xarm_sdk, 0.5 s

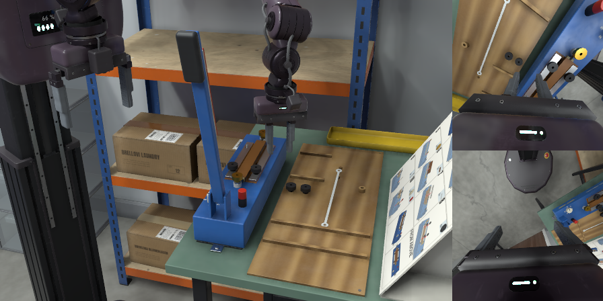R 267 -32 325, 0 0 -100, 0 100 0, 110. L 328 376 119, 0 0 -100, -58 -81 0, 34. Base. Camera 1037 -448 676, -65 60 -46, 69 72 -3
right.set_servo_cartesian([267.3, -32.2, 324.7, -179.8, -0.2, 180.0])
right.set_gripper_position(850)
left.set_servo_cartesian([328.5, 376.3, 118.9, -179.9, -0.2, -35.6])
left.set_gripper_position(263)
base.move(0.0, 0.0, 0.0)

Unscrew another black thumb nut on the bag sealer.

right.set_servo_cartesian([267.4, -32.2, 324.7, -179.9, -0.1, 180.0])
left.set_servo_cartesian([268.0, 302.2, 116.2, -179.9, -0.3, -94.9])
